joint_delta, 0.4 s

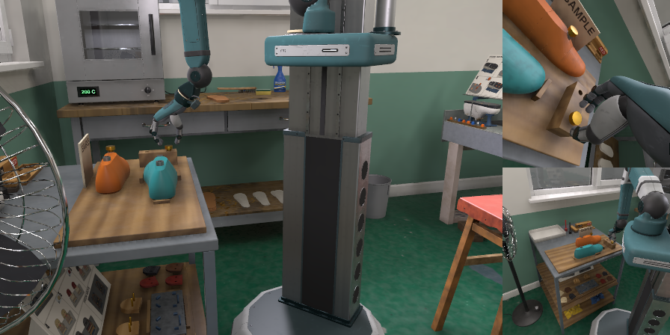R joints 71 59 124 -42 -19, 209 -417 94, -17 -11 -98, 56 -83 0, 38, tips 15 20 124, 24 73 125, 6 73 125. Torso joints 832. Base. Camera 1130 513 369, -80 -53 -28, -55 84 -1

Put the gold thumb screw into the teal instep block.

R500529483487499491t500504500i500495500m500495500
